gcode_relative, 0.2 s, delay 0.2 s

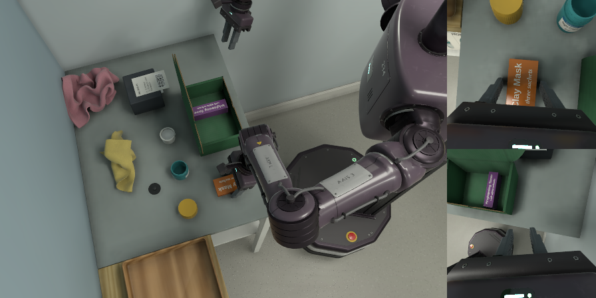R 543 -217 955, 20 34 -92, 66 -74 -12, 32. L 461 220 816, 32 17 -93, 45 -89 0, 72. Base. Camera 404 610 1953, 8 -40 -91, -99 -17 -1

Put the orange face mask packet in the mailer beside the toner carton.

T2 G91 G1 X0.0 Y-0.4 Z3.4 A0.0 B0.0 C0.0 S47.3
